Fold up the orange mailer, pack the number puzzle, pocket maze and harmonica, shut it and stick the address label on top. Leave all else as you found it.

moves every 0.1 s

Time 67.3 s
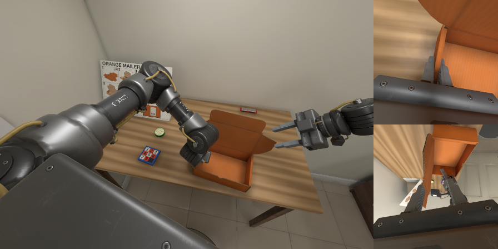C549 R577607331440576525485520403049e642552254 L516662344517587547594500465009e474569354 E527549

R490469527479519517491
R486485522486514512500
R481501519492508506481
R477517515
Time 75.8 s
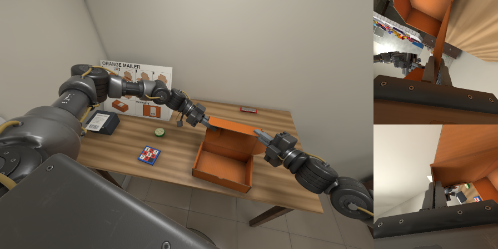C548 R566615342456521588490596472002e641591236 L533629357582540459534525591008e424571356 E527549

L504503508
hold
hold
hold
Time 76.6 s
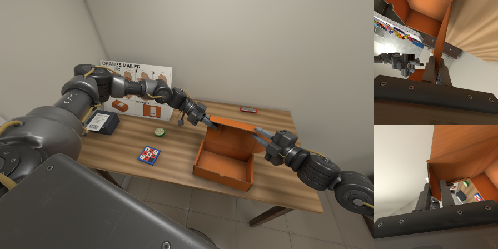C549 R566614341456528585486592462025e642587238 L534629359582540458534525591007e426571356 E527549

R525487468492498504500
R537495467484496510500
R543504477472493518496e519457479
R547512488463491522500
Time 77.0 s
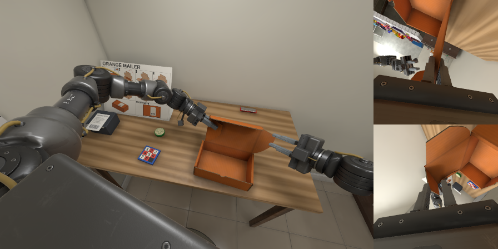C548 R577612332448538576478581445025e649575228 L534629359582540459533524591007e425572357 E527549

R547515493461491523495
R541516499463494523500
R534517507465499523500
R524522519466506522500
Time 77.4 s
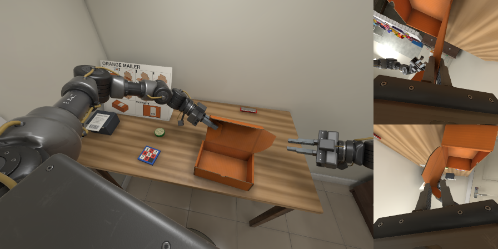C548 R595620330427549547462528412020e649568233 L534629359582540459533525591007e425571356 E527549

R515526530468512521500
R510529536469515520500
R507528535472515518500
R496519527482510511500
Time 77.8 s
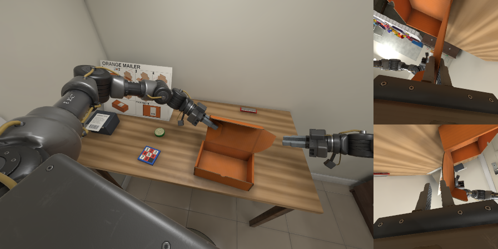C549 R599630343422547542445481419020e641574250 L534629359582540459533525591007e425571356 E527549

R483510520
R474504512
R472502507500500499511
R479501498
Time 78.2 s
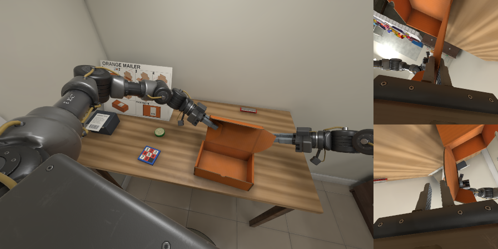C548 R590632347422547542444478420020e636577256 L535629359582540459533525591007e426571356 E527549

R487499491500500500527
R492498487500497501500
R489497488501494502522
R484496491501491502500
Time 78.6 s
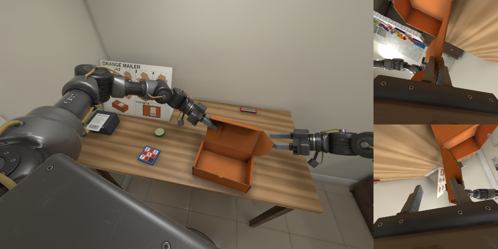C548 R586631343420546539448478418060e637578254 L534629358581540457536525590007e426571357 E527549

R480496492501490502508e497494509
R475496494501489502500e493495513
R471497496500489503497e490496516
R468497500500489503500
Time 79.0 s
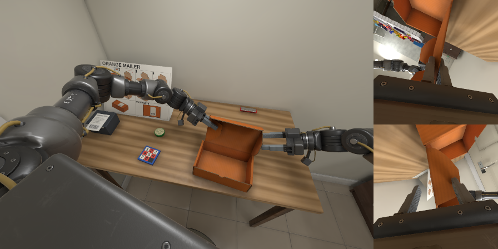C548 R576630341414543527460477411065e635577258 L534629359581540458534525590007e426571357 E527549

R468498505501490502481
R470499508501494501500
R474501508500498501483
R480501507
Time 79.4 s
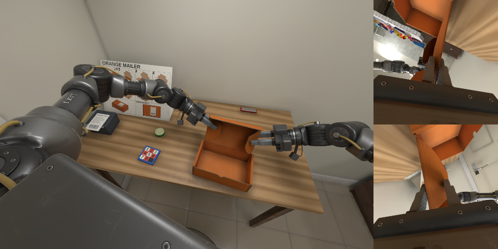C548 R566629344412541522467477409033e630577265 L534629358581540457535525590008e426571356 E527549

R483501507500499500490
R490501509500499500480
R494501510500499500474
R497502508
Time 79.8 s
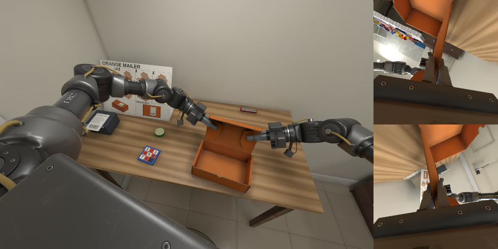C548 R564630347411542521467476409008e627577268 L534629358581540457536525590007e426571357 E527549

R498502507
hold
hold
hold
hold
